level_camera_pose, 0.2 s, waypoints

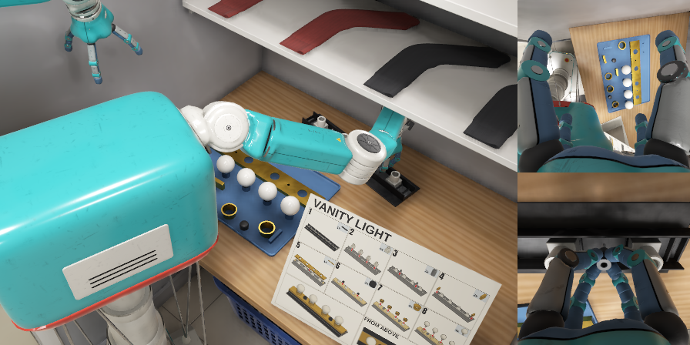R 378 1109 1060, 1 100 0, -9 0 -100, 10, tips 0 -11 123, 11 0 123, 0 12 123, -12 0 123. L -312 646 942, 0 93 37, 4 -37 93, 126, tips 0 73 123, 73 0 123, 0 -73 123, -73 0 123. Base. Camera 1157, 1 73 68, 100 -2 0
R594777515501600500491500400010t500500500i500500500m500500500r500500500 L422662486500593537504463593126t500500500i500500500m500500500r500500500 B500500500

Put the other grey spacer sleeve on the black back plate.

R594778515501600500491501400000t500511494i484500491m499483490r516500491
